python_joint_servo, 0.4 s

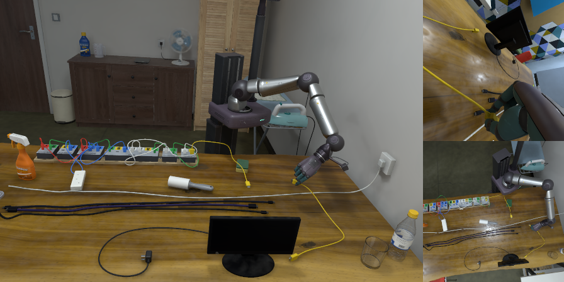R joints -36 72 -44 69 0 65 70, 586 -15 881, -43 -17 -89, 37 -93 0, 1, tips 15 35 124, 16 56 126, 6 45 62, -10 43 56, -22 42 51. Torso joints 735. Base. Camera 1424 -1006 1647, -77 47 -43, 49 87 7
arm.servo_j([-0.623, 1.258, -0.772, 1.209, 0.007, 1.131, 1.228])
arm.gripper.move(0.001)
arm.move_thumb(0.015, 0.035, 0.124)
arm.move_index(0.016, 0.056, 0.126)
arm.move_middle(0.006, 0.045, 0.062)
arm.move_ring(-0.010, 0.043, 0.056)
arm.move_little(-0.022, 0.042, 0.051)
torso.move(0.735)
base.move(0.000, 0.000, 0.000)

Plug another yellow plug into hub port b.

arm.servo_j([-0.673, 1.371, -0.716, 1.179, 0.135, 1.270, 1.484])
arm.gripper.move(0.000)
arm.move_thumb(0.017, 0.053, 0.117)
arm.move_index(0.019, 0.038, 0.117)
